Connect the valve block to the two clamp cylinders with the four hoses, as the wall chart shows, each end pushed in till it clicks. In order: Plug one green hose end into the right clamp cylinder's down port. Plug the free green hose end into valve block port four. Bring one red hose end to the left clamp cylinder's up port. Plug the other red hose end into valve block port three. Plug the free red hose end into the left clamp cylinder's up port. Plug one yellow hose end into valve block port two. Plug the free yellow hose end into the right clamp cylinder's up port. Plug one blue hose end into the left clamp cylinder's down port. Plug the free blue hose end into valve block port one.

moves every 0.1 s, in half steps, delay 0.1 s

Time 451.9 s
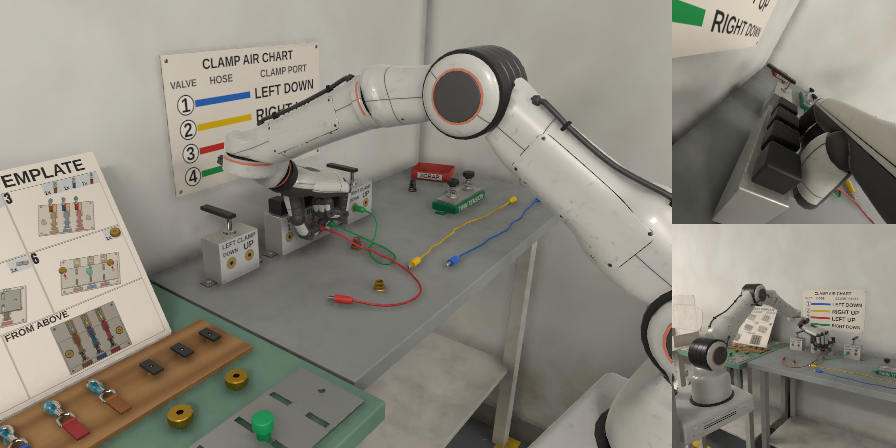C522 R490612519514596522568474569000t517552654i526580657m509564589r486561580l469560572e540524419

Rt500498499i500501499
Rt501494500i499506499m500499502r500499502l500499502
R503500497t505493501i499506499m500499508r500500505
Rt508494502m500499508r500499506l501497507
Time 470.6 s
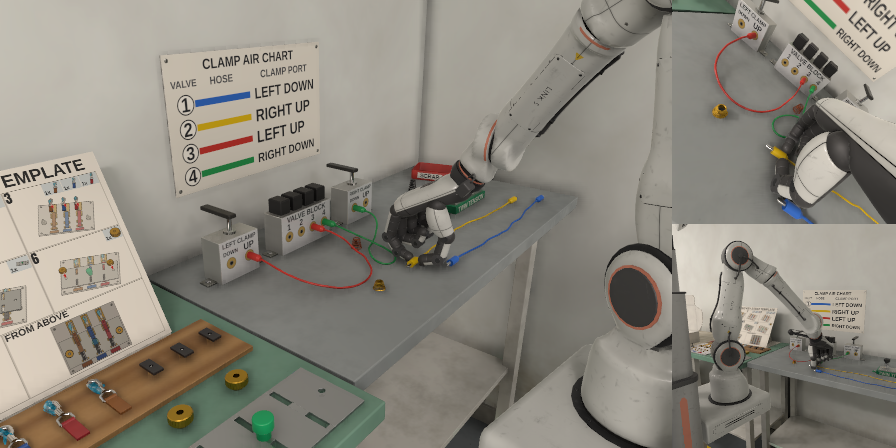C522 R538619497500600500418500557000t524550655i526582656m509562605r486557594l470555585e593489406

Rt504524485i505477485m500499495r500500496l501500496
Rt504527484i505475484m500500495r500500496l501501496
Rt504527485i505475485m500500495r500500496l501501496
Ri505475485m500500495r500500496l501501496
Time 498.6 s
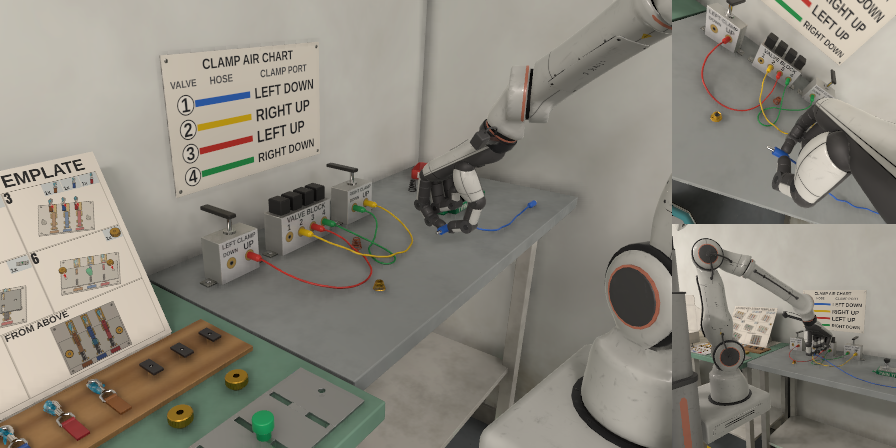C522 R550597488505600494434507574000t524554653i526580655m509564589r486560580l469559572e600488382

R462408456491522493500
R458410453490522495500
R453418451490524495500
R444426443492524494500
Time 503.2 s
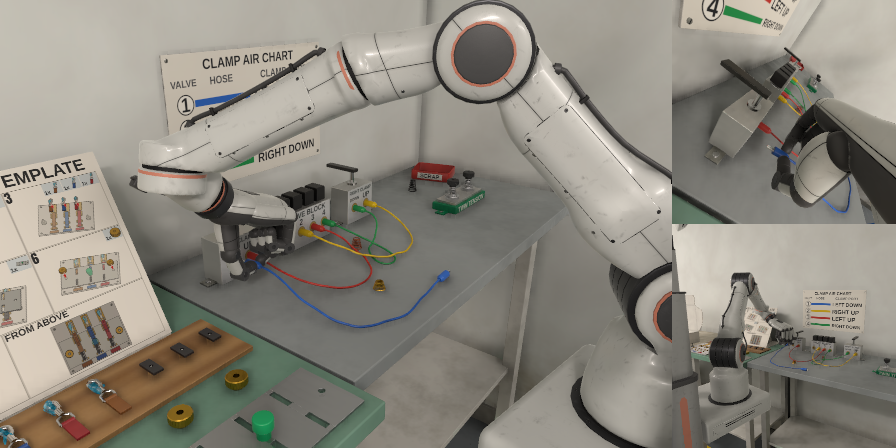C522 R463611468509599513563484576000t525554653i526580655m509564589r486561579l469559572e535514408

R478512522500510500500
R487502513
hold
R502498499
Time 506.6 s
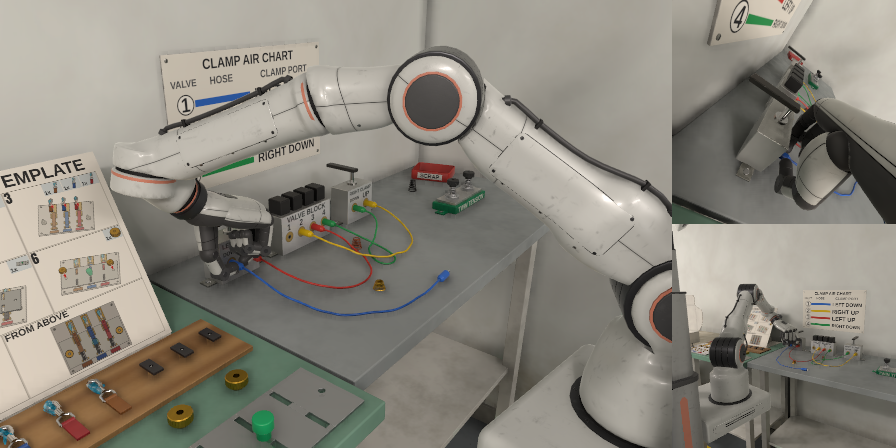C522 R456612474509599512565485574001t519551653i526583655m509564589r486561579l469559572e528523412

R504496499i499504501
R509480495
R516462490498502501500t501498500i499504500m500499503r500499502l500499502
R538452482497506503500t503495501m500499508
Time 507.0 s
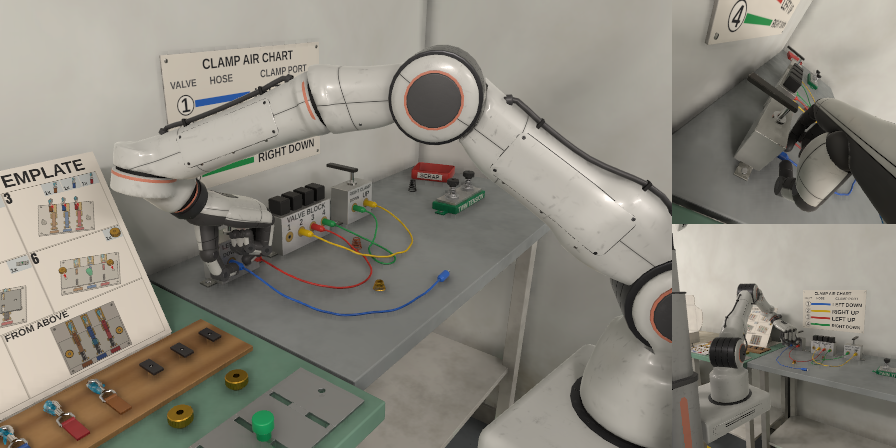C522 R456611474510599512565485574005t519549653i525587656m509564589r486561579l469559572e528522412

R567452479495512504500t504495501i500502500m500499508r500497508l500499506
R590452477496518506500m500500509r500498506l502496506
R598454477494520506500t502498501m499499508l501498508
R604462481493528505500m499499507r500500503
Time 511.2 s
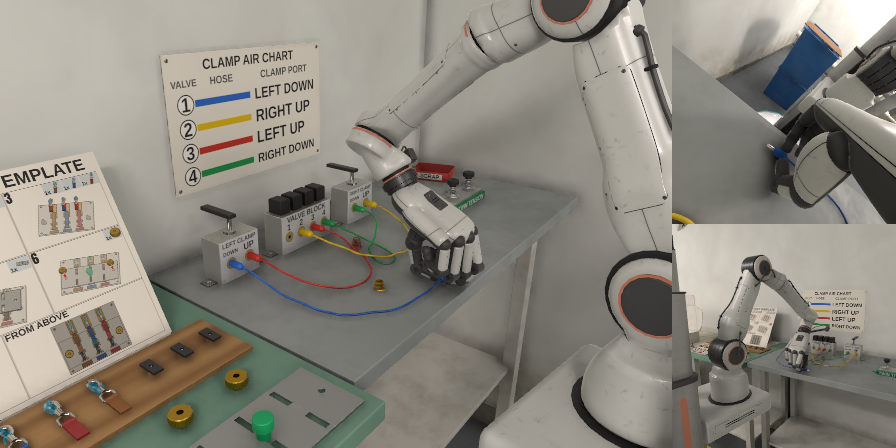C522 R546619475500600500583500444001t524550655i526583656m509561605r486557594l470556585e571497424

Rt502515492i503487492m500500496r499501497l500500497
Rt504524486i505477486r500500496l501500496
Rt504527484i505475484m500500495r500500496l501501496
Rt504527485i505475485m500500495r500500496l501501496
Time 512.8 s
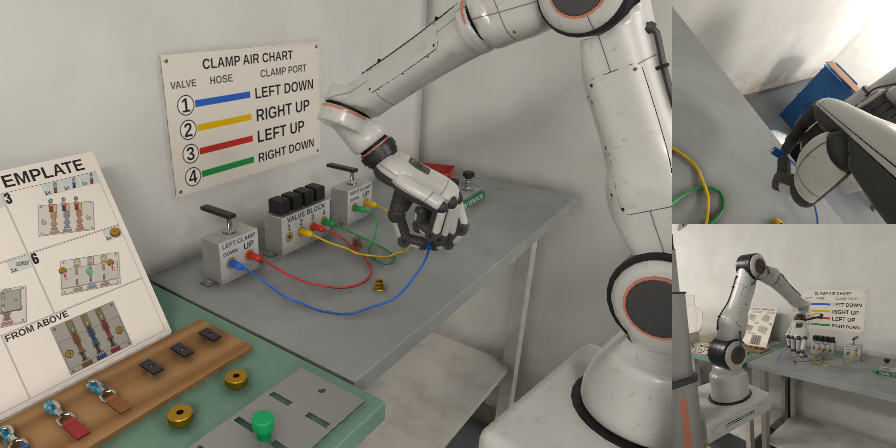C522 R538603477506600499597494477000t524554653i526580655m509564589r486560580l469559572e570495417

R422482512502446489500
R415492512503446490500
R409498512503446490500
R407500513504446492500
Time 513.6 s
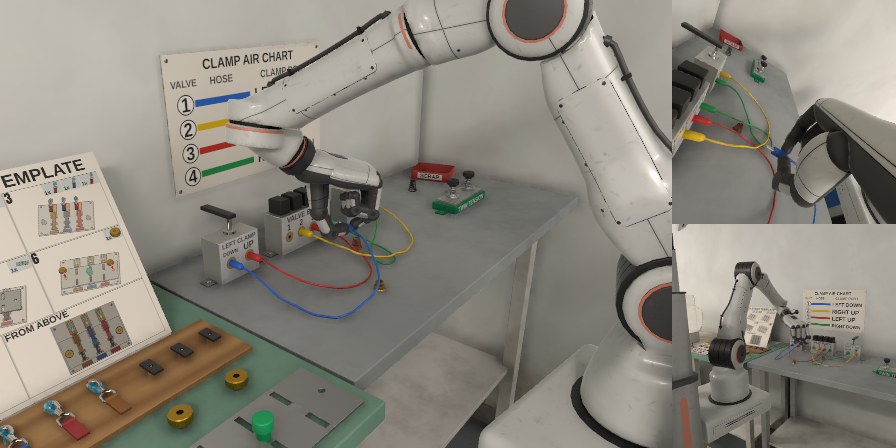C522 R503598483518598511582479553000t524554653i526580655m509564589r486561579l469559572e554501414

R459518533508454497500
R474522534506458498500
R486520532506468500500
R496514525504478501500
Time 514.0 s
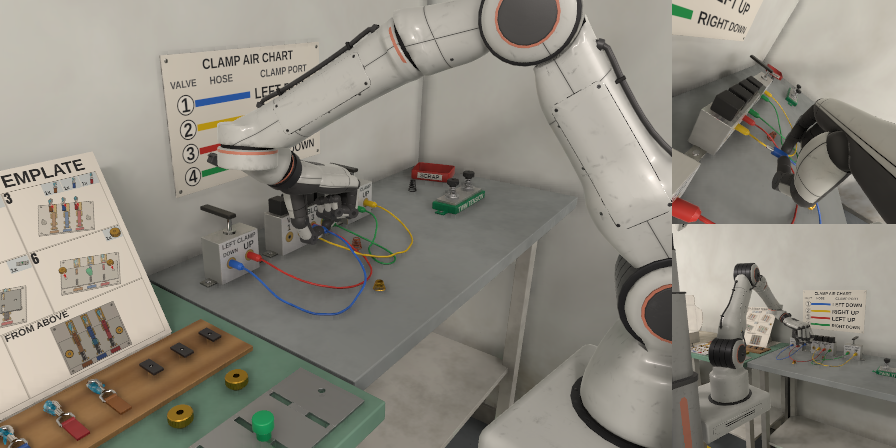C522 R493602491516597520559474576000t524554653i526580655m509564589r486561579l469559572e552502412

R501508515503488501500
hold
hold
hold
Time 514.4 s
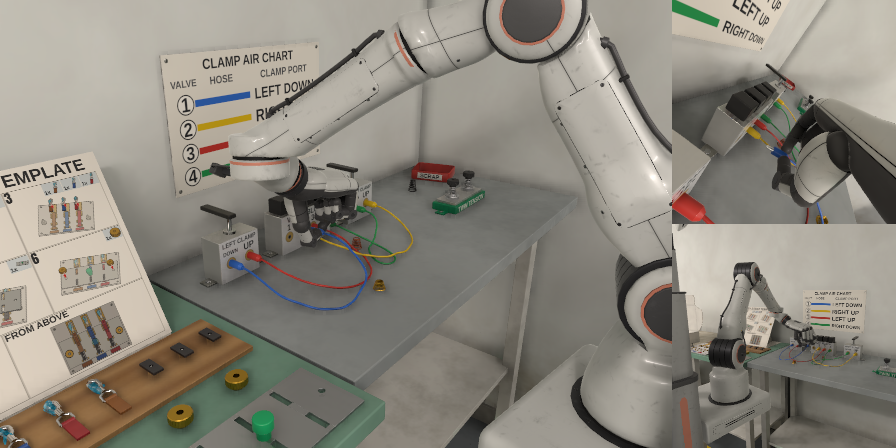C522 R492604495514596524551472582000t524554653i526580655m509564589r486561579l469559572e553501413

R496510506501508502500
R487524513501516504500
R479532520501520502500
R474532522501520502500
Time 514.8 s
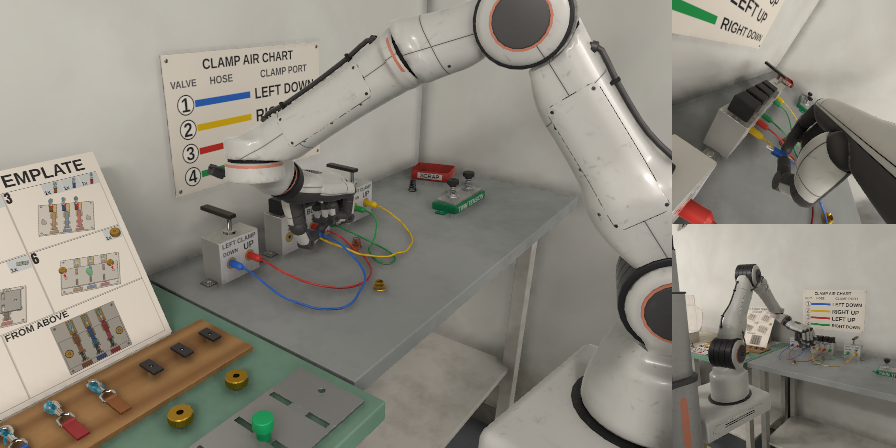C522 R490607496514596524556473578000t524554653i526580655m509564589r486561579l469559572e550504414

R474524522501514502500
R481512517
R491500510
R499498503
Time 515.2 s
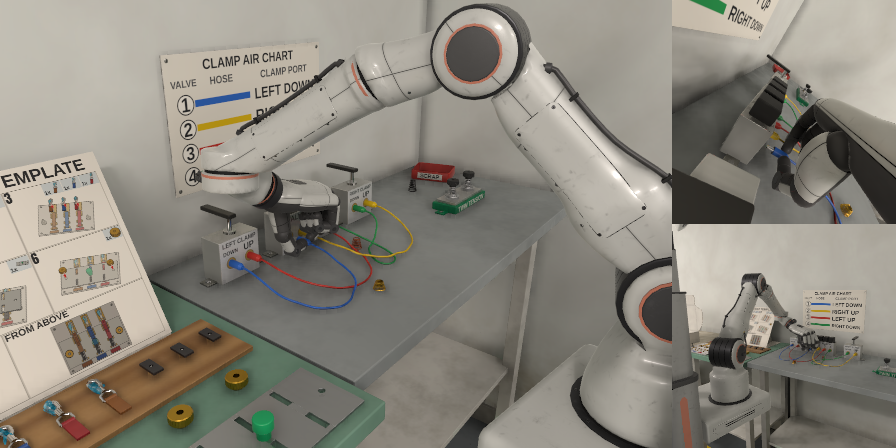C522 R485612500516596522564473572000t524554653i526580655m509564589r486561579l469559572e541512420

hold
hold
R500496500
R498496501
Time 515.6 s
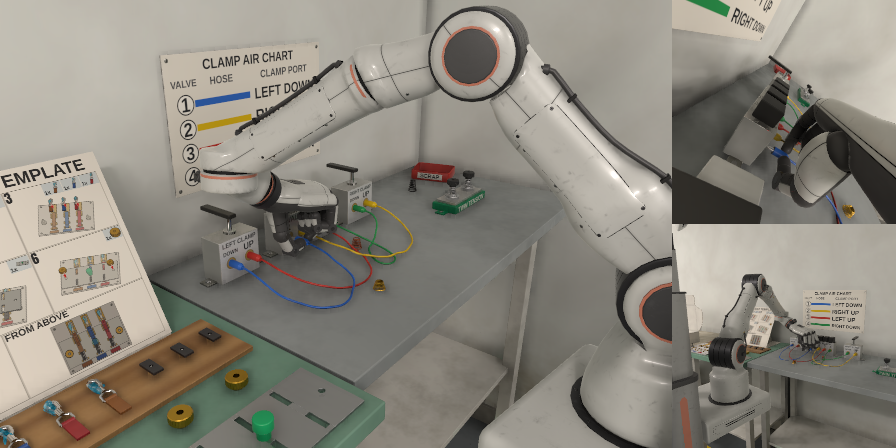C522 R484612501516596522564473572000t524554653i526580655m509564589r486561579l469559572e541513420

R497496503
R496498506
R494498506
R496500506
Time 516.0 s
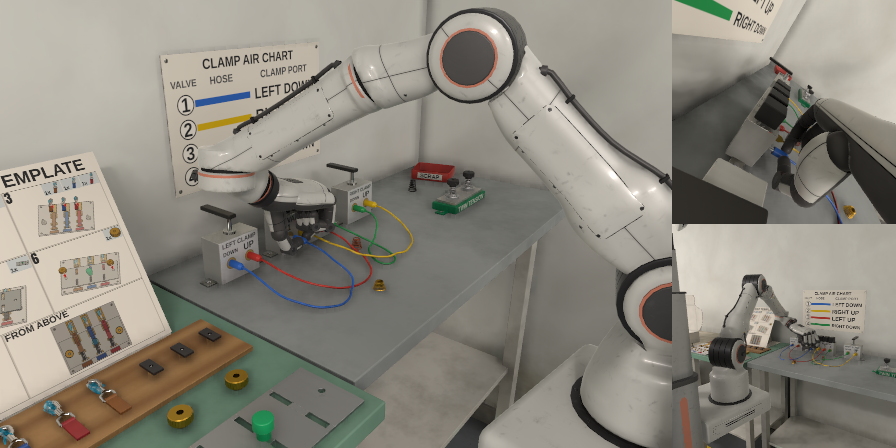C522 R483612502516596522564473572000t524554653i526580655m509564589r486561579l469559572e540513420

R498498505t506526486
hold
R500496500500500500500
hold
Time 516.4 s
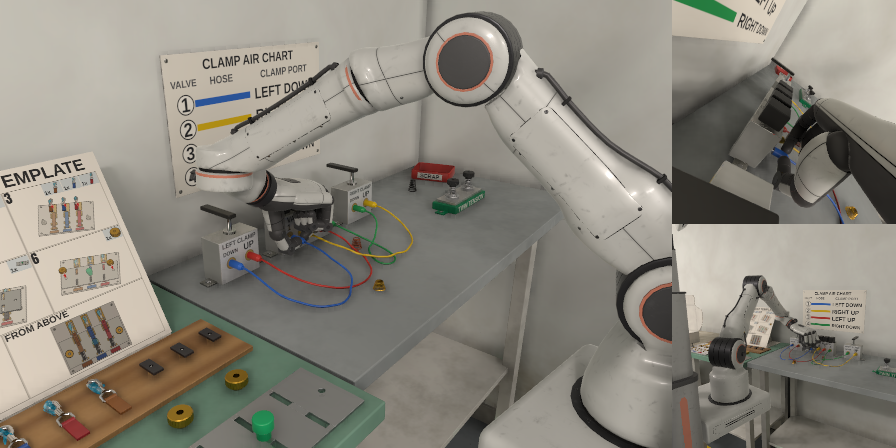C522 R482612502516596522564473572000t524554653i526580655m509564589r486561579l469559572e539514421

hold
R496498506
R489498510
R483496512
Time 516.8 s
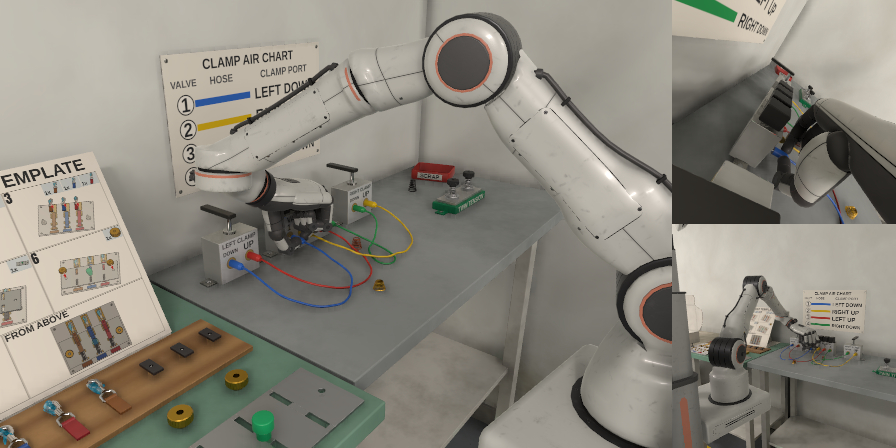C522 R482612502516596522564473572000t524554653i526580655m509564589r486561579l469559572e539515421

R482496515
R479496518t505526484
R478498516
R480496515
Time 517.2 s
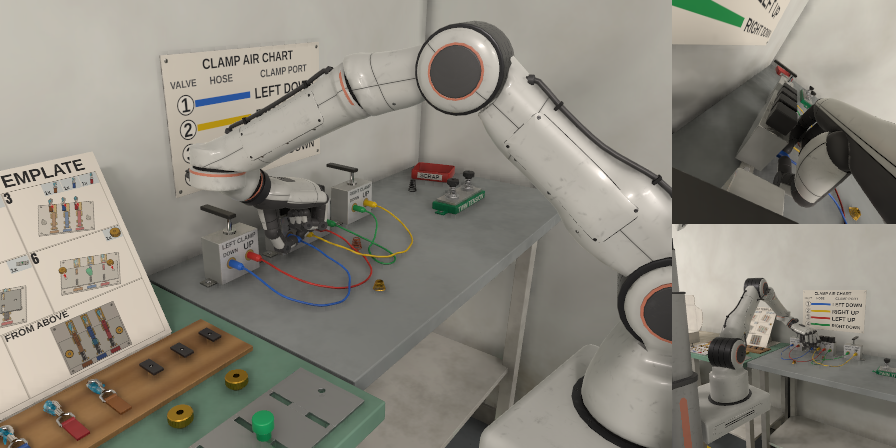C522 R480612504516596522565473571000t522555653i526581656m509564589r486561579l469559572e537517422

hold
hold
hold
R499496503t505513493i503486492
R509496495t501500500i500499500
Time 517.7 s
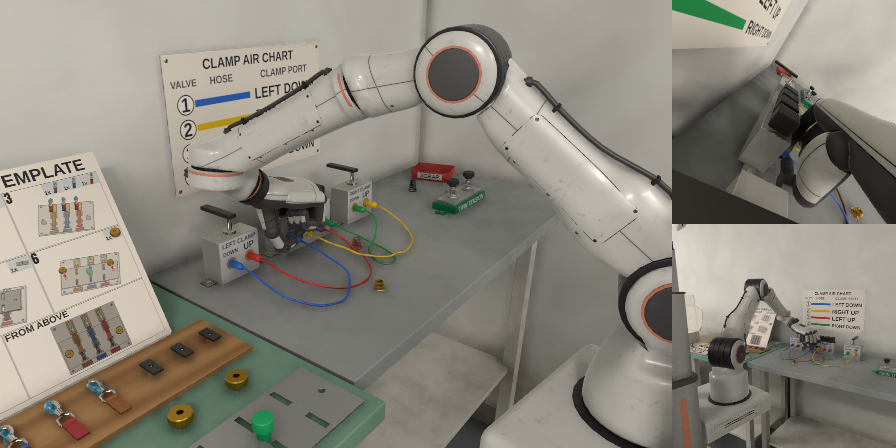C522 R479612505515596522565473571000t519555653i526581656m509564589r486561579l469559572e537517422

R511498494t500499500i500501500
Rt499499500i500502500
Rt499498500i500502500
Rt499497500i500502500
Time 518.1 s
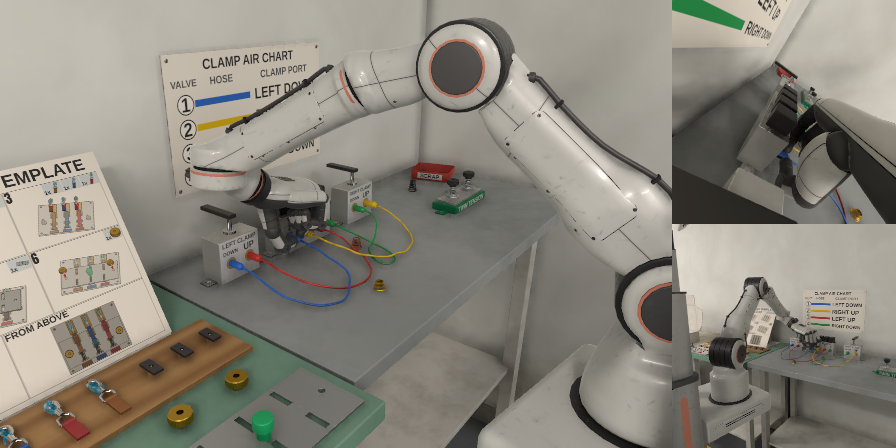C522 R480612504516596522564473572000t520553653i526583656m509564589r486561579l469559572e538516422

Rt499496500i499503500
hold
R502496499t502497500m500498507r500500504l500499502
R504482494t504498501m500497510r500496508l501497508
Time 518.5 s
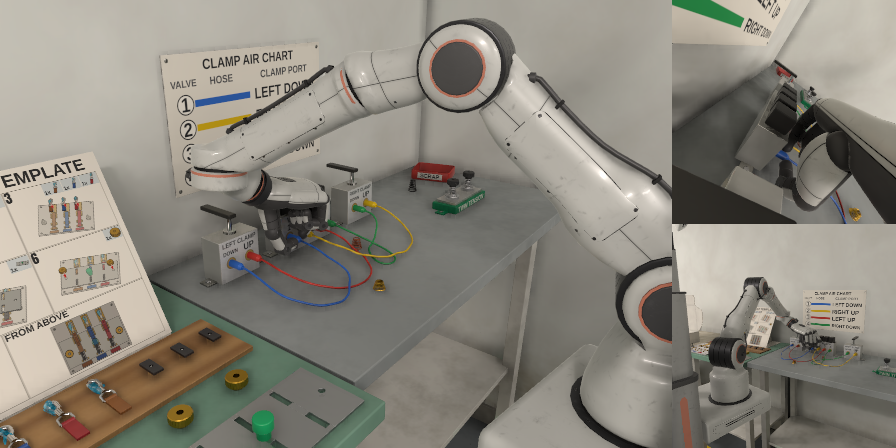C522 R480612504516596522564473572005t519549653i525586656m509564589r486561580l469559572e538516421

R508466487498500501500t504497501i500501500m500498511r500498505l501498505
R523452475495500504500t503493501i499506500m500500508r500498508l501497505
R543446464492500507500t501488501i498512500m500502505r500499507l501498504
R560442458489500510500t499484505i497515505m500500503l501498504
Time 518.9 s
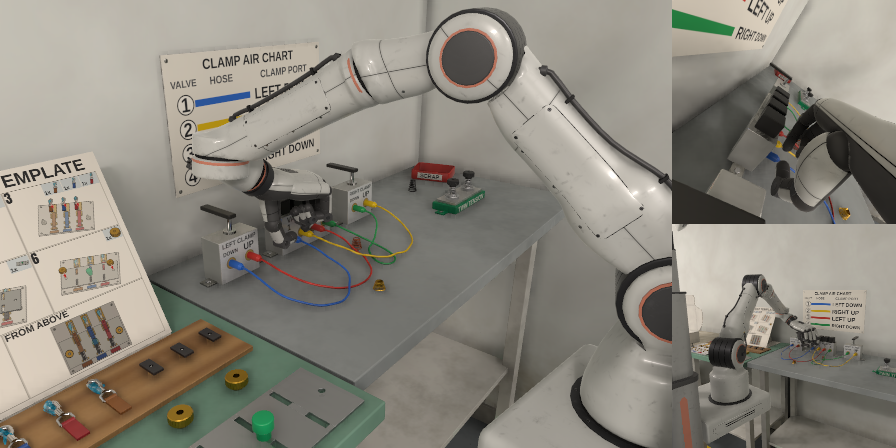C522 R482606501515597521564475573008t523545654i525589656m509561601r486558587l470556578e542512419

R569440455487500511500t496484514i497516515m500500502
R571442454485500512500t498486519i498515520r500500501l500501502
R573442454485500512500t501487515i500510513
R568446459484500510500t501492507i500507505l500501502
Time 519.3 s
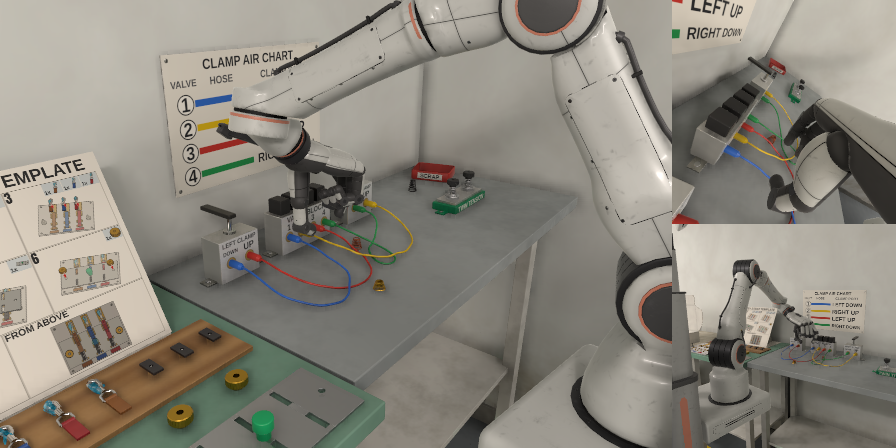C522 R495594491506599512565487575040t520524669i521611673m509562605r486558593l470554583e560497412

R559454463486502509500i500504501
R543466472489502506500t500497501
R530476481492500503500t500498500
R514488491
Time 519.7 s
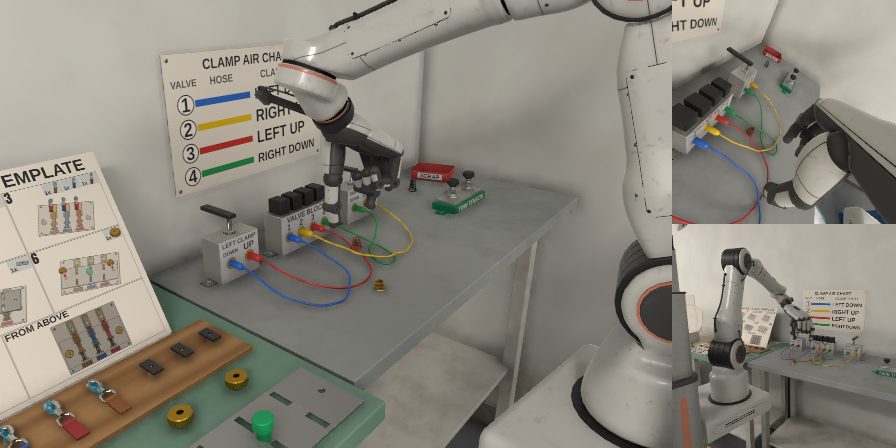C522 R507584482498600504566499575052t521516677i521618678m509562605r486557593l470555585e577490404

R506496498
hold
hold
hold
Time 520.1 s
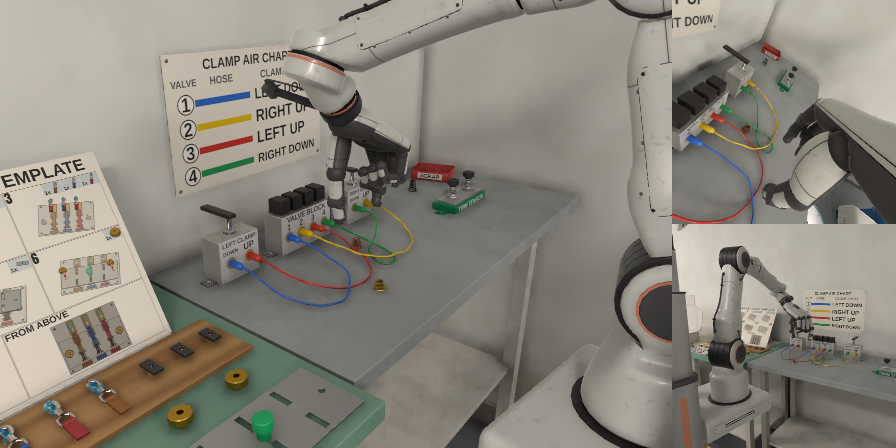C522 R508583481498600502566500575053t521515676i521618678m509562605r486557593l470555585e579490403

hold
hold
hold
hold
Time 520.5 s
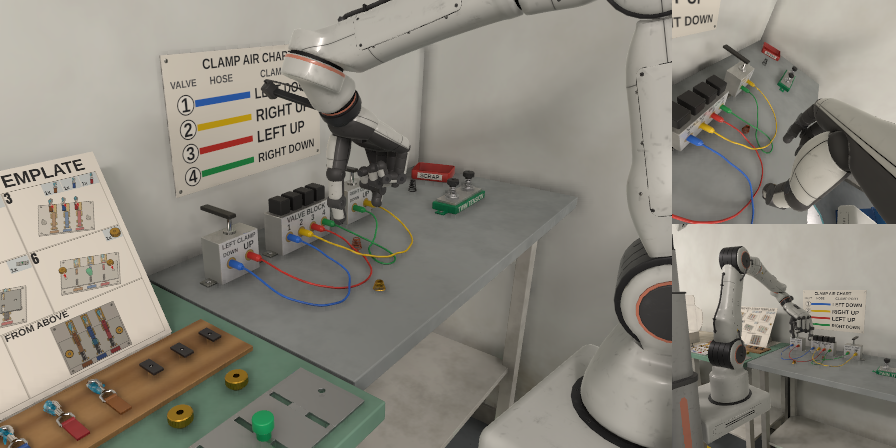C522 R508583481498600502566500575053t521515676i521618678m509562605r486557593l470555585e579490403

hold
hold
hold
hold
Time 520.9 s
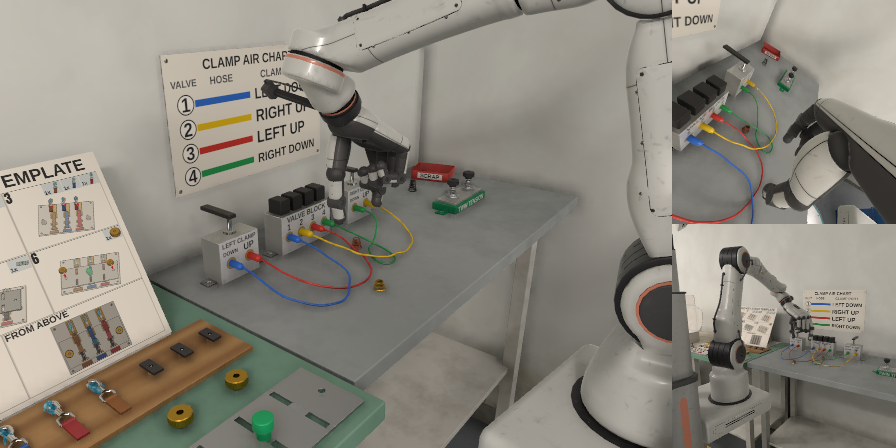C522 R508583481498600502566500575053t521515676i521618678m509562605r486557593l470555585e579490403

done
